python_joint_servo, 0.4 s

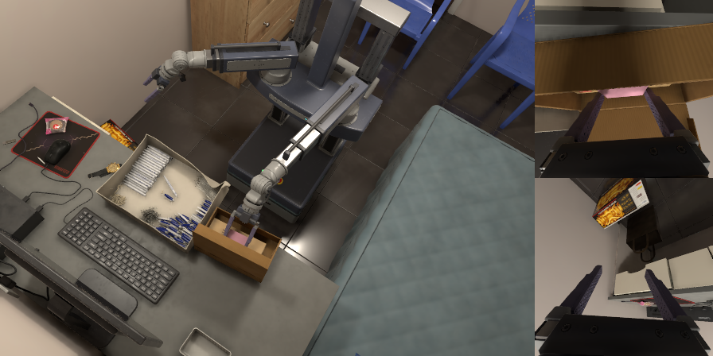R joints 47 7 7 0 -50 0, 437 -586 760, 44 -47 -77, 73 68 0, 80. L joints -7 87 77 -17 -42 22, 792 119 792, 77 9 -64, -12 99 0, 75. Torso joints 454. Camera 1231 308 2252, -45 -14 -88, -53 84 13
right.servo_j([0.822, 0.007, 0.007, 0.003, -0.876, -0.003])
right.gripper.move(0.080)
left.servo_j([-0.129, 0.087, 0.077, -0.289, -0.726, 0.380])
left.gripper.move(0.075)
torso.move(0.454)

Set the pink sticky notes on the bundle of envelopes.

right.servo_j([0.822, 0.007, 0.007, 0.003, -0.874, -0.002])
left.servo_j([-0.128, 0.087, 0.076, -0.289, -0.722, 0.379])
left.gripper.move(0.065)
torso.move(0.444)
